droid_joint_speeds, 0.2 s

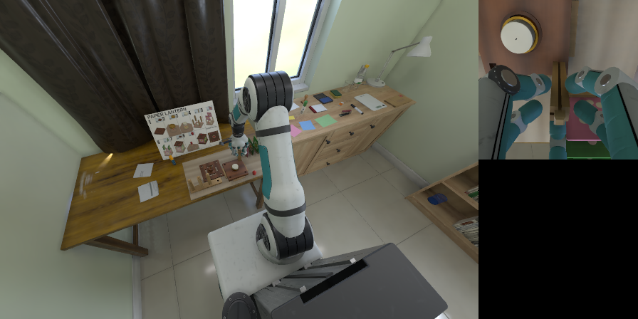R joints 7 37 104 -4 39 49, 589 -72 870, 1 -4 -100, 60 -80 4, 34, tips 0 -25 146, 24 -8 146, 14 20 146, -15 20 146, -24 -8 146. Torso joints 683. Base. Head -22 53. Camera 11 159 1621, 55 -22 -80, -37 -93 0

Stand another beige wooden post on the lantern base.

[-0.01, -0.11, 0.00, 0.01, 0.11, 0.00, 0.78, 0.000, 0.000, 0.000, 0.000, 0.000, 0.000, 0.000, 0.000, 0.000, 0.000, 0.000, 0.000, 0.000, 0.000, 0.000, 0.001, 0.000, 0.000, 0.00, 0.00, 0.00]
